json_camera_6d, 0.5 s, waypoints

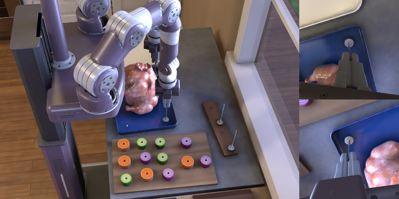R 70 15 1660, 1 65 76, -100 -1 1, 4. L 26 -184 1837, 0 65 76, 95 24 -20, 4. Base. Camera 2195, 0 -65 -76
{"right": {"position": [0.070, 0.015, 1.660], "rotation": [-0.013, 0.760, -0.650, -1.000, -0.007, 0.013], "gripper": 0.004}, "left": {"position": [0.026, -0.184, 1.837], "rotation": [0.310, -0.725, 0.615, 0.951, 0.236, -0.202], "gripper": 0.004}, "base": [0.000, 0.000, 0.000]}

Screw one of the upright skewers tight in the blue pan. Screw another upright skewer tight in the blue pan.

{"right": {"position": [0.071, 0.016, 1.659], "rotation": [-0.118, 0.755, -0.645, -0.993, -0.086, 0.081], "gripper": 0.000}, "left": {"position": [0.026, -0.184, 1.837], "rotation": [0.412, -0.696, 0.588, 0.911, 0.313, -0.267], "gripper": 0.000}, "base": [0.000, 0.000, 0.000]}
